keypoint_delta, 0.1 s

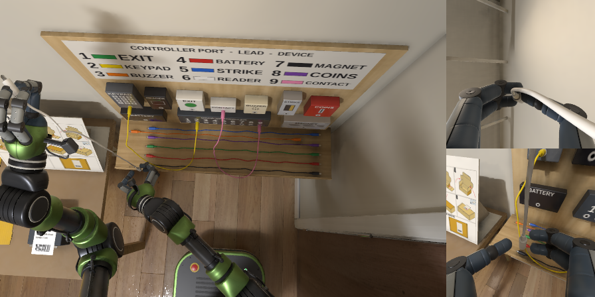R -307 1087 176, -28 48 83, 92 -10 37, 25, tips 0 -21 129, 12 21 131, -12 21 131. L -322 463 205, 28 -82 51, -2 52 85, 0, tips 0 8 129, 12 -5 129, -12 -11 130. Base. Camera 1268, -2 98 22, 100 2 0

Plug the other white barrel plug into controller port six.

R500500503495500498504499502t500500500i500501500m500500500 L500500500500502503500497496t500489494i500503498m500516489 B500500500
